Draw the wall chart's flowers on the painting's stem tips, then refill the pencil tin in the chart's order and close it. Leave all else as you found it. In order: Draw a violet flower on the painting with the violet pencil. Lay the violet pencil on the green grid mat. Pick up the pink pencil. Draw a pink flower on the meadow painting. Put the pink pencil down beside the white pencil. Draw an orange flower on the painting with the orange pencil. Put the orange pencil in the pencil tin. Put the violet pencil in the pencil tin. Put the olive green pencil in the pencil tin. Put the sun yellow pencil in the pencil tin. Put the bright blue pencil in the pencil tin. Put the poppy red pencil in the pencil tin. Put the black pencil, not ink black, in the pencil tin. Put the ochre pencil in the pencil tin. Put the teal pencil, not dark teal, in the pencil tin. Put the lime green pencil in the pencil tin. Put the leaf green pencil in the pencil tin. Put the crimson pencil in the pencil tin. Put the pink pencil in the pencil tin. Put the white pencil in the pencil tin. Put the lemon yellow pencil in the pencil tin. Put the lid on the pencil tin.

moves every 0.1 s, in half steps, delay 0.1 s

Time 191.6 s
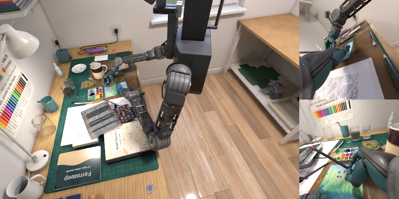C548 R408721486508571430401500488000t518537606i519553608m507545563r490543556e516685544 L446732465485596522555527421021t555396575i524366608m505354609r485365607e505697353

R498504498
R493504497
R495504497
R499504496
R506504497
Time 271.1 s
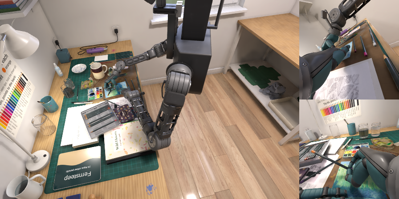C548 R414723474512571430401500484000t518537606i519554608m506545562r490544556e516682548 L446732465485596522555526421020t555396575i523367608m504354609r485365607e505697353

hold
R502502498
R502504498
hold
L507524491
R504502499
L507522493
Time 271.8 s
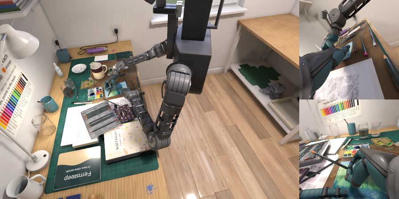C548 R414723474512571430401500484000t518537606i519554608m506545562r490544556e516682548 L446732465485596521555526421020t555396575i523367608m504354609r485365607e505697353

R504502499
R502502500
L507524491
R502502498
hold
R503502495
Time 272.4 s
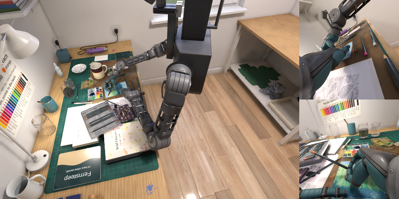C548 R414723474512571430401500484000t518537606i519554608m506545562r490544556e516682548 L446732465485596522555526421020t555396575i523367608m504354609r485365607e505697353

R504502497 L507522493
hold
hold
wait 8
R504500497 L507524491
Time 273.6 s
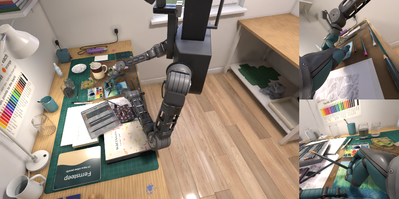C548 R414723474512571430401500484000t518537606i519554608m506545562r490544556e516682548 L446732465485596522555526421020t555396575i523367608m504354609r485365607e505697353

R505500495
R506502497
R504502499 L507522493
R502502502
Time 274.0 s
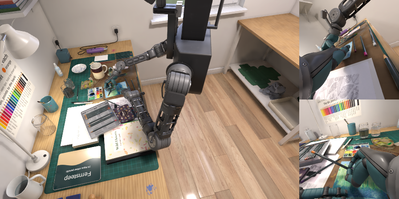C548 R414723474512571430401500484000t518537606i519554608m506545562r490544556e516682548 L446732465485596522555526421020t555396575i523367608m504354609r485365607e505697353

R500502502
R500502500 L507524491
R499502496
R503502495
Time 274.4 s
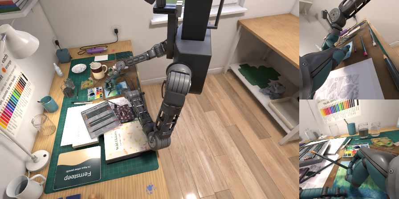C548 R414723474512571430401500484000t518537606i519554608m506545562r490544556e516682548 L446732465485596522555527421020t555396575i523367608m504354609r485365607e505697353

R505502495 L507522493
R508502497
R506502501
R503502504
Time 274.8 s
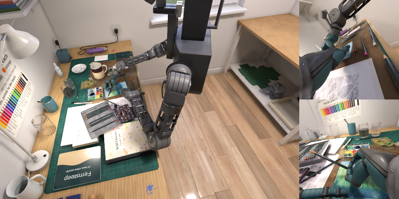C548 R414723473512571430401500484000t518537606i519554608m506545562r490544556e516682548 L446732465485596521555526421020t555396575i523367608m504354609r485365607e505697353

R500502502i504484486
R498502498 L507522491
R499502496 L507524491
R503500493
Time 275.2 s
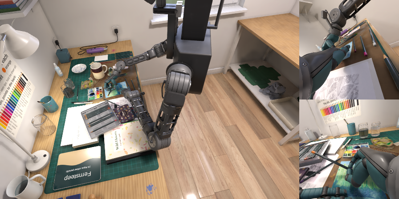C548 R414723474512571430401500484000t518537606i519554608m506545562r490544556e516682548 L446732465485596522555526421020t555396575i523367608m504354609r485365607e505697353

hold
R508502499
R506502501
R503502504
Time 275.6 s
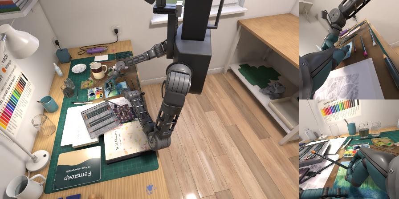C548 R414723474512571430401500484000t518537606i519554608m506545562r490544556e516682548 L446733465485596522555527421021t555396575i524366607m504354609r485365607e505697353

R498502502
R498502498
R499502494
R503502493
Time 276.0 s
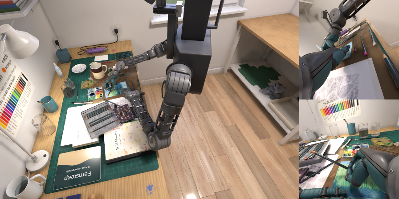C548 R414723474512571430401500484000t518537606i519554607m506545562r490544556e516682547 L446732465485596522555527421021t555396575i524367608m504354609r485365607e505697353

R507502493
R510502498
R509502503
R503502506
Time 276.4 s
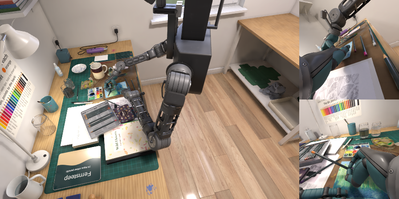C548 R414723474512571430401500484000t518537606i519554607m506545562r490544556e516682548 L446732465485596522555527421021t555396575i524367608m504354609r485365607e505697353

R498502502
R496500499
R497502494
R503502491
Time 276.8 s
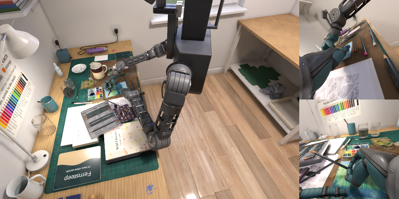C548 R414723474512571430401500484000t518537606i519554607m506545562r490544556e516682547 L446732465485596522555527421021t555396575i524367608m504354609r485365607e505697353

R507500491
R507498495
R506496497
R504492497
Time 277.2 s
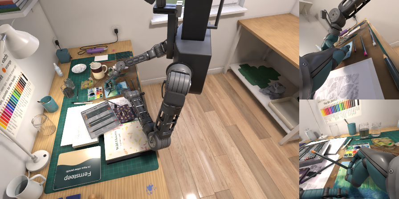C548 R414723473512571430401500484000t518537606i519554607m506545562r490544556e516682548 L446732465485596522555527421021t555396575i524366608m504354609r485365607e505697353

R502488498
hold
hold
hold
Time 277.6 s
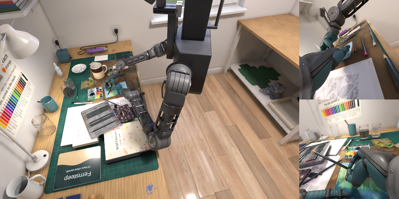C548 R414721473512571430401500484000t518537606i519554607m506545562r490544556e516682548 L446732465485596522555526421021t555396575i524366608m504354609r485365607e505697353

hold
hold
hold
L507524493
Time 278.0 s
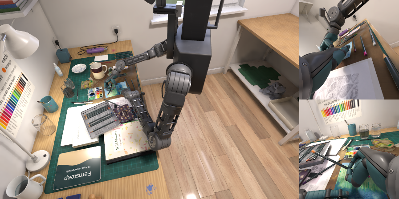C548 R414721473512571430401500484000t518537606i519554607m506545562r490544556e516682548 L446733465485596522555527421021t555396575i524366607m504354609r485365607e505697353

hold
hold
R502498500
R492492499
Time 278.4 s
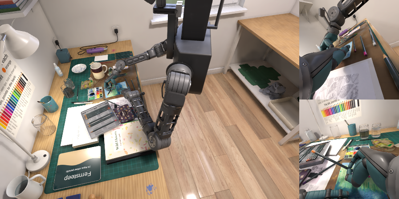C548 R414721473512571430401500484000t518537606i519554607m506545562r490544556e516682548 L446732465485596522555527421021t555396575i523366607m504354609r485365607e505697353

R480484499
R457476497500498500500 L507522491
R441474497
R435472496
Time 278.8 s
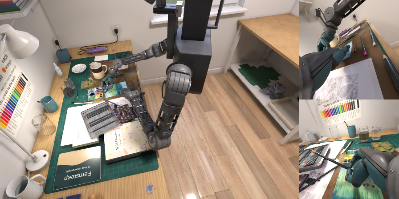C548 R406716473512571430402500483000t518537606i519554607m506545562r490544556e508679544 L446732465485596522555526421021t555396575i523366608m504354609r485365607e505697353

R443476497 L507524493
R459484498 L507524493
R473490498500500500500
hold
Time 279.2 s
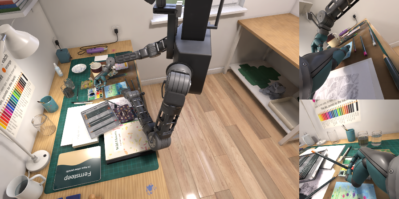C548 R396712473513571430402500482000t518537606i519554607m506545562r490544556e500676538 L446732465485596522555527421021t555396575i523366608m504354609r485365607e505697353

R498498498
Rt500514493i504483485
L507524493
hold
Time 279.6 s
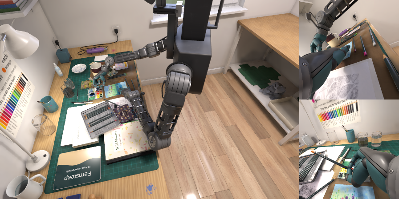C548 R395711472513571430402500482000t517537606i519554607m506545562r490544556e500675538 L446733465484596522555527421021t555396575i523367608m504354609r485365607e505697353

hold
R502504500
R502504500
hold
